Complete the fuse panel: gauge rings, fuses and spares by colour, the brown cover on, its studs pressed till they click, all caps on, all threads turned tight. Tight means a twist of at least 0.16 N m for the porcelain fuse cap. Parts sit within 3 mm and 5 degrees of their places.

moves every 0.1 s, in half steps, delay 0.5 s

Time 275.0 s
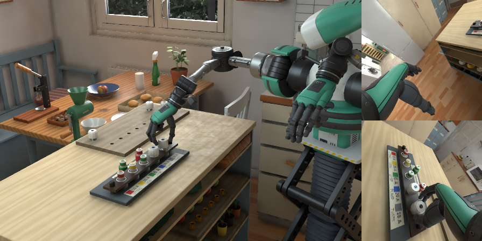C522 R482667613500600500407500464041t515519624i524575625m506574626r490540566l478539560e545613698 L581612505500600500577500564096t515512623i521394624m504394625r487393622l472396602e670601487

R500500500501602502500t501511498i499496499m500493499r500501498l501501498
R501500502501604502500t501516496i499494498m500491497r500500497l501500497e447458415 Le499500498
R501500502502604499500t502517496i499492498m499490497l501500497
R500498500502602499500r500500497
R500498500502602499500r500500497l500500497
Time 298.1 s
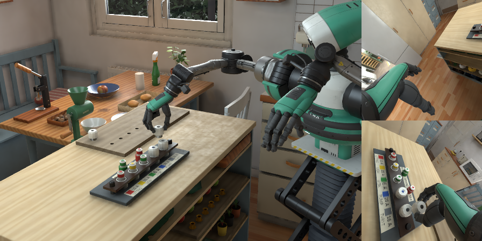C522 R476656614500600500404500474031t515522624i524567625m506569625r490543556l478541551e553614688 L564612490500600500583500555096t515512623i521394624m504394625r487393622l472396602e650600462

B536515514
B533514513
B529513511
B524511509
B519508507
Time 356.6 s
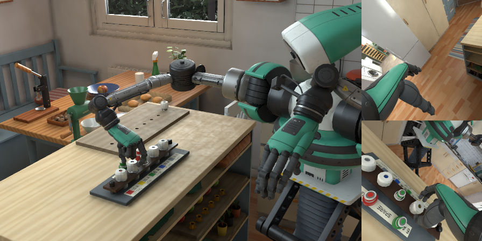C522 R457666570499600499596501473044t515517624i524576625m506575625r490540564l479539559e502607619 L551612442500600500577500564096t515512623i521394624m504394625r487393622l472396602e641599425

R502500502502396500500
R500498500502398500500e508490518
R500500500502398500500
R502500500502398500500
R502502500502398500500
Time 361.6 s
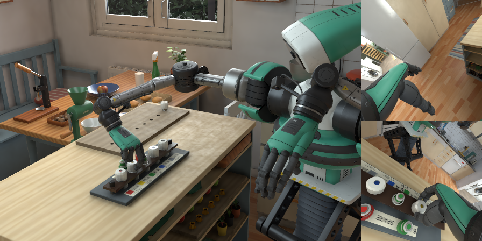C522 R458669571500600501576501435030t515524624i524568626m506569625r490542556l478542551e505610623 L551612442500600500577500564096t515512623i521394624m504394625r487393622l472396602e641599425

R496498498498522502500t509523494i498490497m499489496r500501499
Rt511523494
hold
Rt509518496i498492498m500492498
R498500498t502506499i499497499m500497499
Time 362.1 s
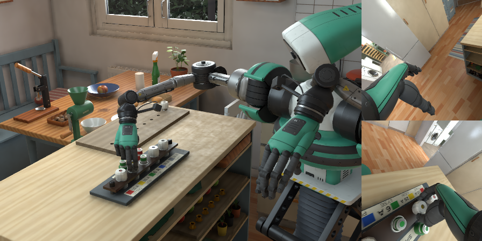C522 R458669571500600501497501400030t508524624i524567625m506570626r490542556l478542551e522614641 L551612442500600500577500564096t515512623i521394624m504394625r487393622l472396602e641600425

Rt499500500i500501500m500501500
Rt499499500m500502500
Rt500499500i500502500m500503500
Rt500499500i500502500m500503500
Rt501496500i500506500m500505500r500499502l500499501
R500492500t504490500i500511500m500510500
R500482500t505491500i500511500m500512500r500499505l500499504
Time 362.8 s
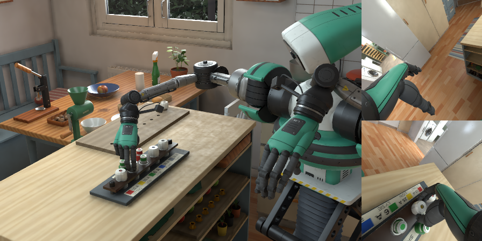C522 R458669570499600500492500400033t508521624i524568625m506570625r490543556l478542551e524615643 L551612442500600500577500564096t515512623i521394624m504394625r487393622l472396602e641599425

R500472500t504494500m500511500r500499504l501499503
R500470500500492498500t503499500m500503500r500497504l501499506
R500480502500454498500m500499500r500499505
R500492500500414500500i499500500m500497500l500499504
R500496500500394500500m500498500r500501503l500500502
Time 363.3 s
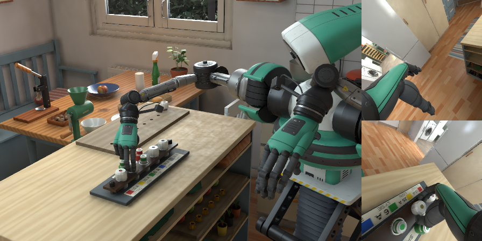C522 R458669570499600500492500400044t510516624i524575625m506575625r490542557l478541551e524615643 L551612442500600500577500564096t515512623i521394624m504394625r487393622l472396602e641599425

R498496498502390498500e425478425
R500496498502388498500
R500494500500388498500e443478419
R502496500502390498500
R500494500502392500500
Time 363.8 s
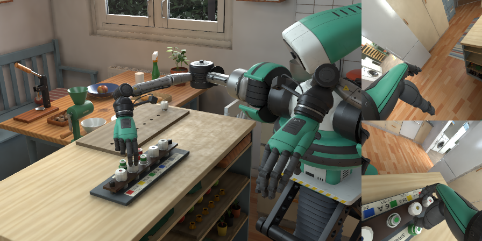C522 R458663570499600500525500403057t515511624i524582625m506583625r490540564l478539558e518613638 L551612442500600500577500564096t515512623i521394624m504394625r487393622l472396602e641599425

R500498500502396498500e475480446
R500498500502404498500e482460456
R496490508502426500500
R490484520502454500500
R482484536502468500500e506458492
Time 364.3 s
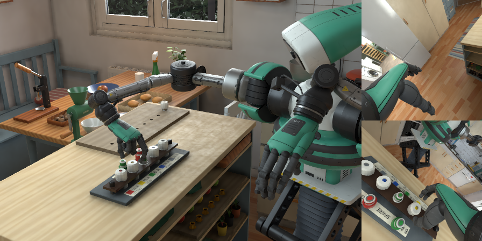C522 R458662570499600499596501472056t515511624i523582625m506582625r490540566l478539559e502608618 L551613442500600500577500564096t515512623i521394624m504394625r487393622l472396602e641599425

R471484552500468500500e508460500
R463486566500466500500e508478508
R459488576502466500500e508486512
R457492580502464500500
R455492582502464500500
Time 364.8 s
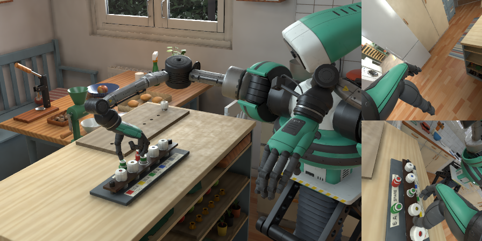C522 R457660572500600500589500546056t515511624i523582625m506582625r490540566l478539559e498601609 L551613442500600500577500564096t515512623i521394624m504394625r487393622l472396602e641599425

R455496582502464500500e508522526
R455498582502464502500e508532532
R455502582502464502500e508532530
R455500584500464502500e510524528
R455502584502464502500e508524524
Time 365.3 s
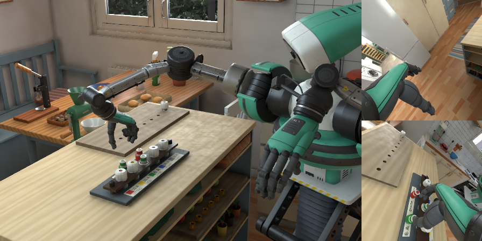C522 R446656592500600499567500574056t515511624i523582625m506582625r490540566l478539559e501595612 L551612442500600500577500564096t515512623i521394624m504394625r487393622l472396602e641599425

R455502582502464502500e506520520
R455506582502464502500e508518518
R455506584502464502500e508512516
R453508584500464502500e504512512
R453508584500464502500e502514506
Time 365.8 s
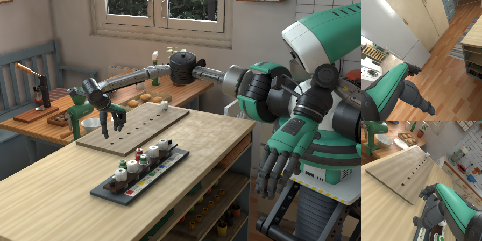C522 R435656612500600499542501591056t515511624i523582625m506582625r490540566l478539559e503601618 L551612442500600500577500564096t515512623i521394624m504394625r487393622l472396602e641599425

R455514584502464502500
R455518582502464502500
R459518572500464502500
R467522562500466502500
R476522544502468504500
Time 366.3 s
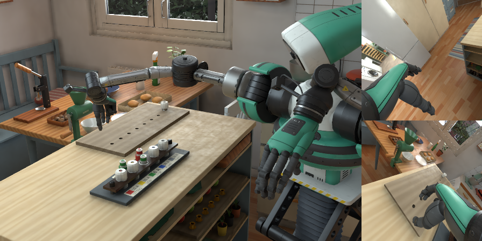C522 R422658634501600499509501600056t515511624i523582625m506582625r490540566l478539559e504605622 L551612442500600500577500564096t515512623i521394624m504394625r487393622l472396602e641599425

R484522528502474504500
R492518516500484502500
hold
hold
hold
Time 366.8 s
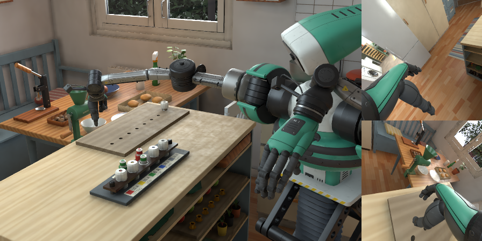C522 R411662654501600499475501597056t515511624i523582625m506582625r490540566l478539559e502608619 L551612442500600500577500564096t515512623i521394624m504394625r487393622l472396602e641600425

hold
B501500496
B502501484
B503502469
B504503456
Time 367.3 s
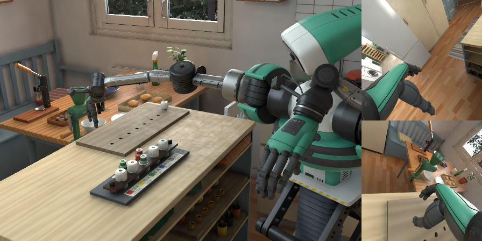C522 R409666658500600500462500593056t515511624i523582625m506582625r490540566l478539559e503610620 L551612442500600500577500564096t515512623i521394624m504394625r487393622l472396602e641600425

B505503445
B506503436
B506504430
B506504429
B506504432
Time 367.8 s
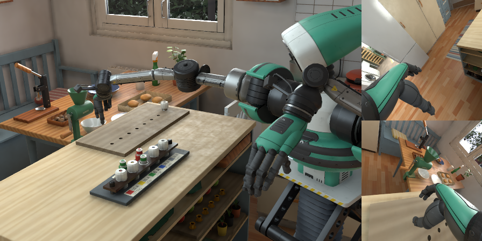C522 R417666670500600500469500595056t515511624i523582625m506582625r490540566l478539559e506610625 L544612445500600500581500559096t515512623i521394624m504394625r487393622l472396602e634600423

R500498500 B506504439
B505503448
B504502461
B502501475
hold
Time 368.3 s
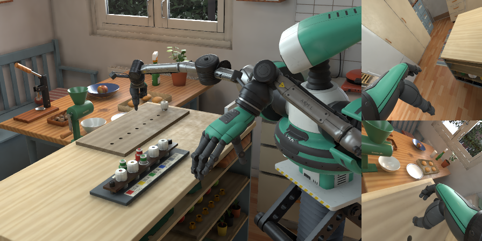C522 R452666711500600500493500600056t515511624i523582625m506582625r490540566l478539559e527610644 L519612461500600500593500537096t515512623i521394624m504394625r487393622l472396602e603600417

hold
hold
hold
hold
hold
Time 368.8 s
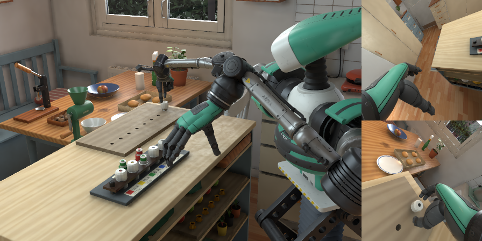C522 R478666730500600500509500600056t515511624i523582625m506582625r490540566l478539559e544610654 L506613473500600500597500523096t515512623i521394624m504394625r487393622l472396602e579600417

hold
R501502502
R505518511
R507534519
R508536516
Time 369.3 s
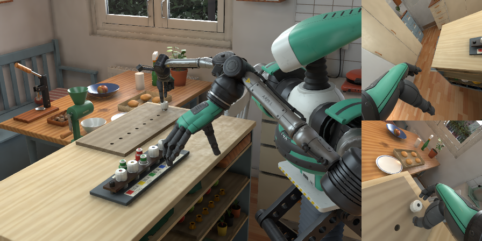C522 R477666730500600500508500600056t515511624i523582625m506582625r490540566l478539559e544610654 L507612473500600500597500523096t515512623i521394624m504394625r487393622l472396602e579600417

R504528507
R502514504
hold
hold
hold
R500500500t500503500i500497500m500497500
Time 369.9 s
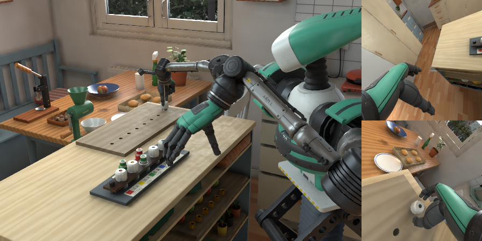C522 R478672733500600500508500600056t515511624i523582625m506582625r490540566l478539559e541613651 L507612473500600500597500523096t515512623i521394624m504394625r487393622l472396602e579600417

Rt500505500i500495500m500495500
Rm500495500
Rt500504500i500495500m500495500
Rt500504500i500495500m500495500
Rt500504500i500495500m500495500
Rt500504500i500495500m500495500
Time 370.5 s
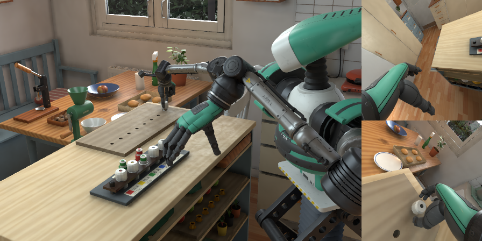C522 R479674733500600500508500600053t515513624i523580625m506581625r490540566l478539559e540615651 L507612473500600500597500523096t515512623i521394624m504394625r487393622l472396602e579600417

Rt500504500i500495500m500495500
Rt500504500i500495500m500495500
Rt500499500i500495500m500500499
Rt500504499i500499499m500498499
Rt501511498i500497499m500495499r500500498l501500498
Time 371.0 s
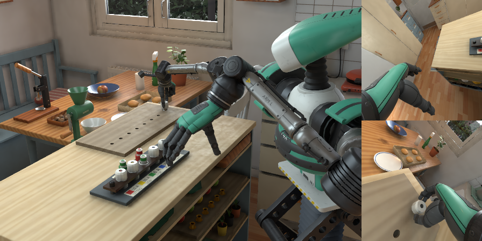C522 R479674733500600500508500600040t515519624i523573625m506573625r490540566l478539559e540615651 L507612473500600500597500523096t515512623i521394624m504394625r487393622l472396602e579600417

Rt501514498i500496499m500494499r500500497
Rt501511498r500500497l501500497
Rt501511498i499494499m500494498r500500497
Rr500500497l500500498
Rt501512498r500500497l500500498
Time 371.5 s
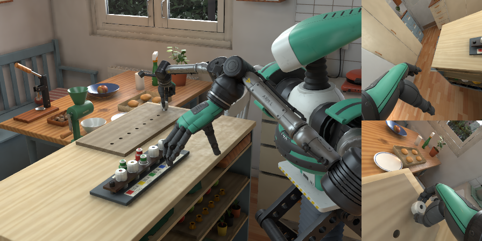C522 R479674733500600500508500600034t515520624i524568626m506570625r490540566l478539559e540615651 L507612473500600500597500523096t515512623i521394624m504394625r487393622l472396602e579600417

Rt501512497r500500497l500500498
Rr500501497l500501498
Rt501513497i499494498m500493497l500501498
Rr500501498l500501498
R500494500500498500500t501514497i499493498r500501498l500501498
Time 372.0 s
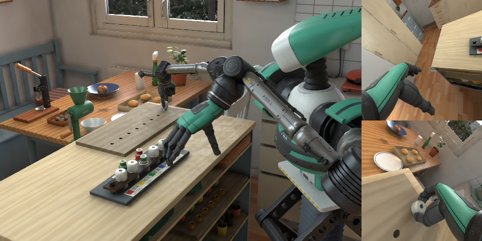C522 R479674733500600500508500600032t515522624i524568625m506569625r490540561l479540555e540615651 L507612473500600500597500523096t515512623i521394624m504394625r487393622l472396602e579600417

R499482498500496500500
R499470489500488500500r499501499
R501462475499478498500t501515497m499493498r499502499
R499458453497470499500t501516496m499492497
R494458429498466501500i499492498
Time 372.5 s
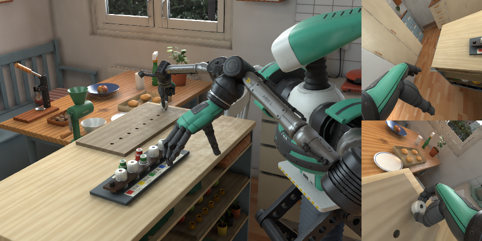C522 R479674733500600500508500600031t515522624i524568625m507569625r490541557l478541552e540615651 L507612473500600500597500523096t515512623i521394624m504394625r487393622l472396602e579600417

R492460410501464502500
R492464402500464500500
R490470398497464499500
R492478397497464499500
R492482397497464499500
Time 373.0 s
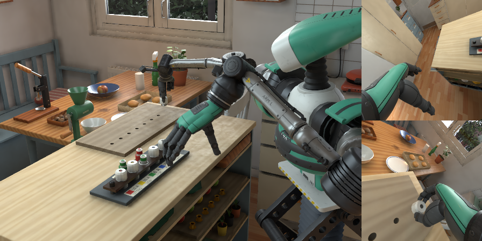C522 R478665726500600500490500599031t515523624i524568625m506569625r490543556l478542551e553611659 L507612473500600500597500523096t515512623i521394624m504394625r487393622l472396602e579600417

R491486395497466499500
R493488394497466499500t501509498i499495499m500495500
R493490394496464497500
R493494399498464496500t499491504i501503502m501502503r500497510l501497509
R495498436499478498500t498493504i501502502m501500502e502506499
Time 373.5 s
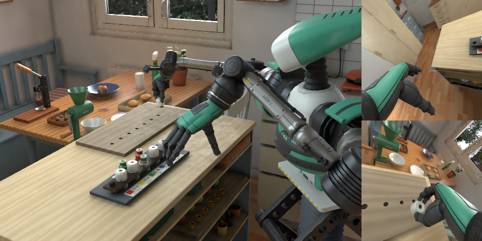C522 R476656699499600501457499590027t515525624i524567625m506567624r490543556l478542551e570618664 L507612473500600500597500523096t515512623i521394624m504394625r487393622l472396602e579600417

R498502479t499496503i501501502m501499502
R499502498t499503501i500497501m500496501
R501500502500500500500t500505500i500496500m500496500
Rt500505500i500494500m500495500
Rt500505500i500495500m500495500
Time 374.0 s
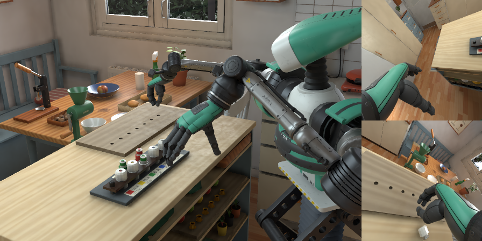C522 R473653671500600501431499572013t516533623i523561625m506561625r490540563l479539558e575620664 L507612473500600500597500523096t515512623i521394624m504394625r487393622l472396602e579600417

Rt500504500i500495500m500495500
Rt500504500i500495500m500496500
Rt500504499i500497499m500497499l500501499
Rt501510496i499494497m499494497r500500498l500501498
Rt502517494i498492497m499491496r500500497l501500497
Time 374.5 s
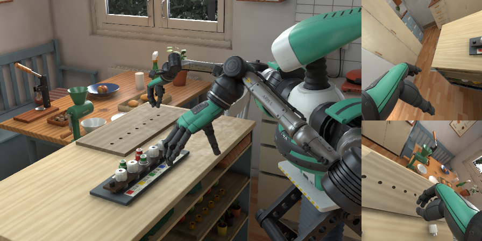C522 R473653671499600501431499572003t515538624i524556626m507555625r490540566l479539560e575620664 L507612473500600500597500523096t515512623i521394624m504394625r487393622l472396602e579600417

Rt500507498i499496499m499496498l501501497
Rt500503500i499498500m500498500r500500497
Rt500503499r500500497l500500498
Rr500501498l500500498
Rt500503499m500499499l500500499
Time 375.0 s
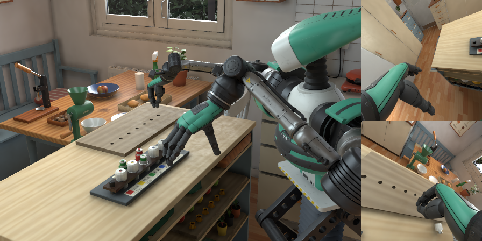C522 R473653671500600501431499572000t515543624i524551625m506550625r490540564l478539558e575620664 L507612473500600500597500523096t515512623i521394624m504394625r487393622l472396602e579600417

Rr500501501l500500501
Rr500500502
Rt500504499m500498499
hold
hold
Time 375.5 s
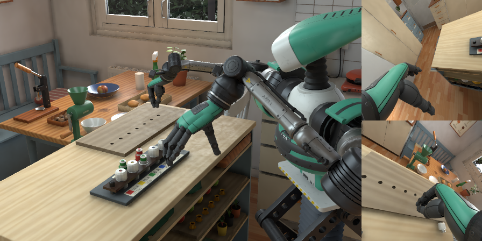C522 R473653671500600501431499572000t515542624i524551626m507550626r490541560l479540555e575620664 L507612473500600500597500523096t515512623i521394624m504394625r487393622l472396602e579600417

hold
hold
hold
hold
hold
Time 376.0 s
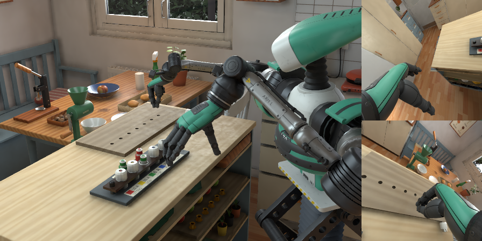C522 R473653671500600501431499572000t515542625i524551626m507550625r490541562l478540556e575620664 L507612473500600500597500523096t515512623i521394624m504394625r487393622l472396602e579600417

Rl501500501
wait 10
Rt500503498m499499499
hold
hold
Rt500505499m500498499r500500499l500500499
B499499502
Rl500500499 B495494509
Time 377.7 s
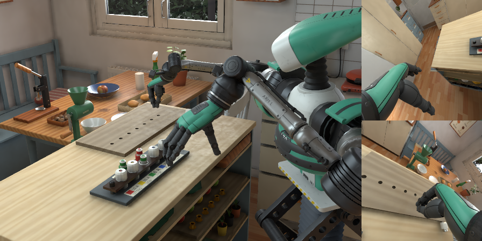C522 R473653671500600501431499572000t515542625i524551626m507551625r490541562l479540557e575620664 L507612473500600500597500523096t515512623i521394624m504394625r487393622l472396602e579600417

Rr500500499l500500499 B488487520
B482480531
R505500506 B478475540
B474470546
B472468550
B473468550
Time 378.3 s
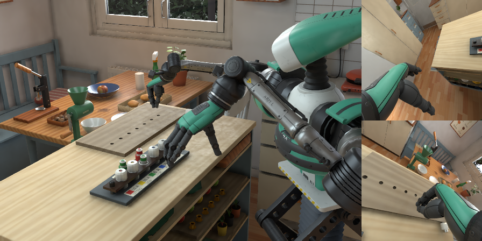C522 R472653670500600501430499571000t515542624i523551626m506550625r490541562l479540556e574620665 L508613472500600500597500524096t515512623i521394624m504394625r487393622l472396602e581600418

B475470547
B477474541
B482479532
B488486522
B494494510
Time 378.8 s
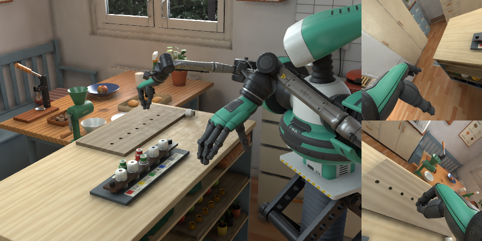C522 R463653666499600501420499560000t515542624i524551626m506551625r490541561l478540555e563620676 L528612476500600500592500539096t515512623i521394624m504394625r487393622l472396602e609600433

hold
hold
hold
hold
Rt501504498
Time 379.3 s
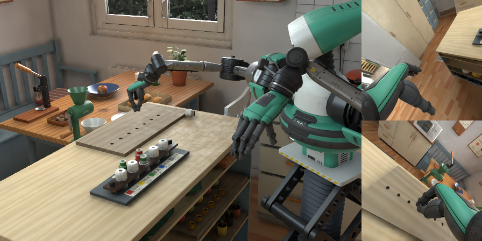C522 R454653661499600501412499548000t515542624i524551626m506551625r490541561l478540555e552620683 L545612482499600499586501551096t515512623i521394624m504394625r487393622l472396602e630600449

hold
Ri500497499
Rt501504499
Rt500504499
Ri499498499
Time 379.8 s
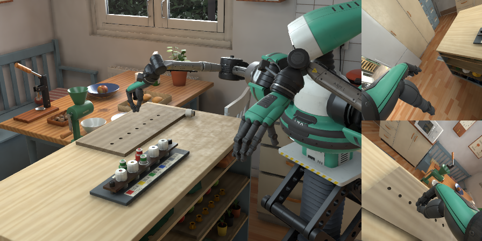C522 R454653660499600501412499548000t515542624i524551626m506551625r490541561l478540555e552620684 L545612481500600500586500551096t515512623i521394624m504394625r487393622l472396602e631600450

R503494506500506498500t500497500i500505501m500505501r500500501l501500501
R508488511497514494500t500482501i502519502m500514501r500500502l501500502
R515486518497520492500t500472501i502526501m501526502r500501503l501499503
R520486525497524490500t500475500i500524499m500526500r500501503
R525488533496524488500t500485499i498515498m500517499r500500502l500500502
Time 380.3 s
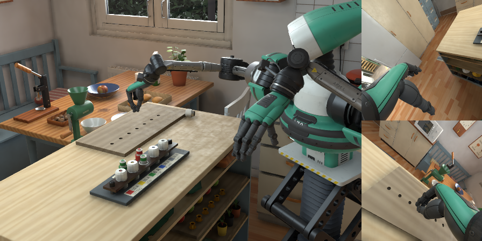C522 R454653660499600501412499548000t515542624i524550625m506550625r490541561l478540555e552620684 L545613481500600500586500551096t515512623i521394624m504394625r487393622l472396602e631600450

R528490536496526488500
R530492540496526488500r500499501l500500501
R532494540498526488500
R532496540498526488500r500499501
R530498540498526488500e502506500
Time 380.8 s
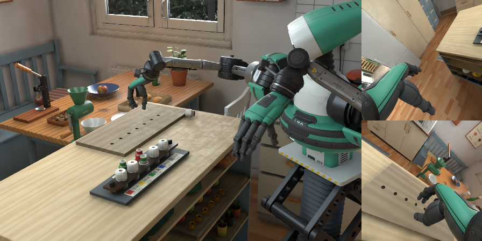C522 R457650663504600498420504560042t515518625i526575627m507575627r490541564l479539558e551619683 L545612481500600500586500551096t515512623i521394624m504394625r487393622l472396602e631600450

R530498540500524486500e502508500
R530498540500524486500
R530500540500526486500
R530500540502526486500
R530502540502524486500
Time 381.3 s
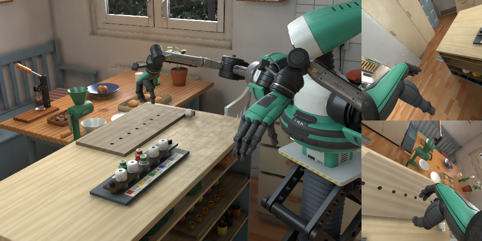C522 R465648674514599493438515577055t515512624i524582625m506582625r490540566l479539559e553620684 L545612481500600500586500551096t515512623i521394624m504394625r487393622l472396602e631600450

R532502540502524486500
R532504540502524486500e505482505
R530504540502524486500e509466507 Le500500498
R530506540504524485500
R530506540504524485500
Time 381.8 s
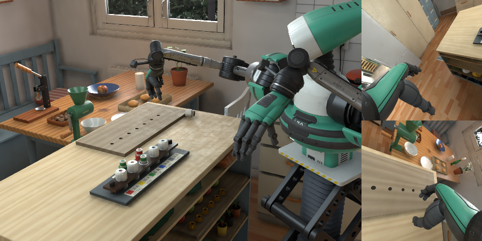C522 R474648685524596487460522589055t515512624i524582625m506582625r490540566l479539559e553620684 L545612481500600500586500551096t515512623i521394624m504394625r487393622l472396602e631600450

R532508540504524485500
R530508538506522485500e500456498
R530510538506522485500e495454497 Le500498498
R532510540506524483500e495464495
R533510542506524483500e491476493
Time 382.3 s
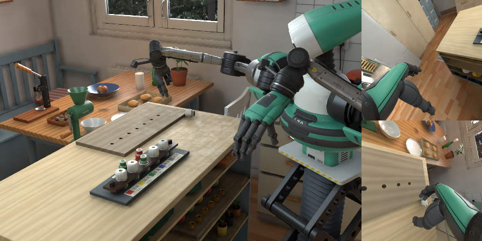C522 R483649695533593482485524596055t515512624i524582625m506582625r490540566l479539559e555615685 L545612481500600500586500551096t515512623i521394624m504394625r487393622l472396602e631600450

R532514540506522483500e485484492
R530518538508522483500e484490490
R528520536508522483500e482494489
R527524534508520483500e474500488
R525526535508520483500e471504484
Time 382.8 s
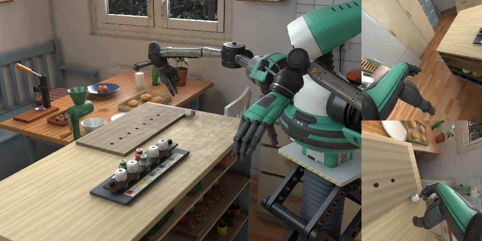C522 R492652706542588477510521597055t515512624i524582625m506582625r490540566l479539559e555605685 L545612481500600500586500551096t515512623i521394624m504394625r487393622l472396602e631600450

R520530527508518485500e467514485
R515530518508516487500e467518485
R510530513506514487500e469524480
R507530507505510491500e474526486
R505530503505506493500e482524491 Le500500498
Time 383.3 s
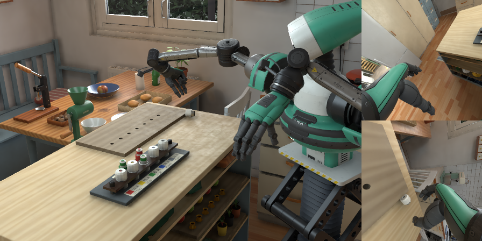C522 R500657716550582472533512594055t515512624i524582625m506582625r490540566l479539559e549603682 L545612481500600500586500551096t515512623i521394624m504394625r487393622l472396602e631600450

R500520502
R503510504
hold
hold
hold
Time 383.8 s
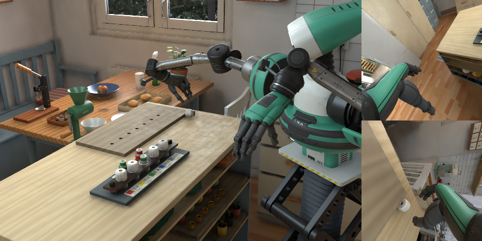C522 R504665720556577469547502588055t515512624i524582625m506582625r490540566l479539559e541608678 L545613481500600500586500551096t515512623i521394624m504394625r487393622l472396602e631601450

hold
hold
R504510499
R506520497
R507528495
